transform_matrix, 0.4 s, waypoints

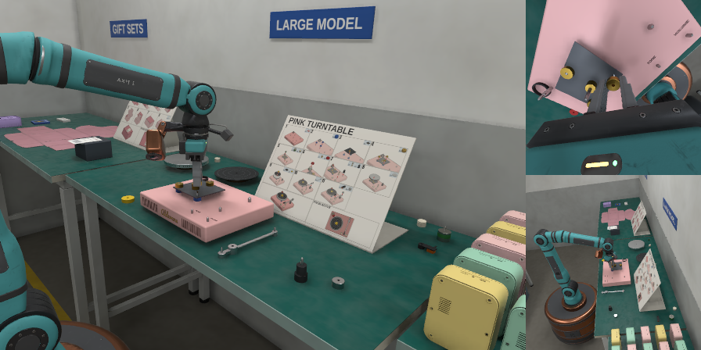R 424 274 111, 0 0 -100, 4 -100 0, 23. Base. Camera 579 -756 460, 2 95 -30, 100 -1 3
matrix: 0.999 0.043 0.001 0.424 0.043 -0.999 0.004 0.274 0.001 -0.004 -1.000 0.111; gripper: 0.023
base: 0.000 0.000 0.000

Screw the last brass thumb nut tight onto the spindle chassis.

matrix: 0.999 0.043 -0.002 0.424 0.043 -0.999 0.005 0.275 -0.002 -0.005 -1.000 0.100; gripper: 0.000
